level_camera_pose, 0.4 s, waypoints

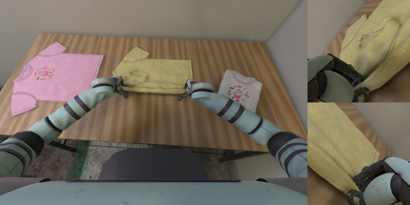R 172 596 383, 0 99 11, 5 -11 99, 0, tips 16 37 102, 20 49 105, 4 48 104. L -171 597 404, 0 99 11, -5 11 -99, 0, tips 15 -37 101, 18 -50 105, 3 -48 104. Base. Head 0 58. Camera 610, 0 88 47, 100 0 0
R543649346500599511505489599000t500500500i500500500m500500500 L457649351500599511495511401000t500500500i500500500m500500500 B500500500 E500500

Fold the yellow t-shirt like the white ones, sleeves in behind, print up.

R543649346500599510505490599000t500520490i496484493m500492497 Lt502481491i498517493m500507498
